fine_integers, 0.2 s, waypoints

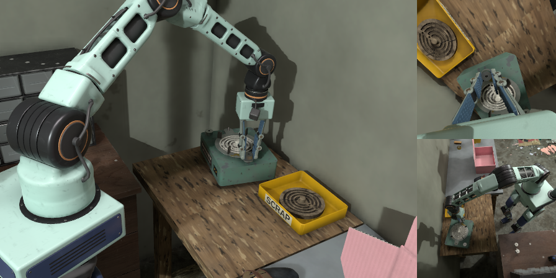R 622 -44 114, 0 1 -100, -75 66 1, 25. Base. Camera -310 -622 792, 68 53 -51, 64 -77 5
62249,-4440,11396,-12928,28592,165,2526,0,0,0

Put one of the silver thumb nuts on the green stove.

62241,-4440,11361,-7285,30572,30,1954,-60,-30,0
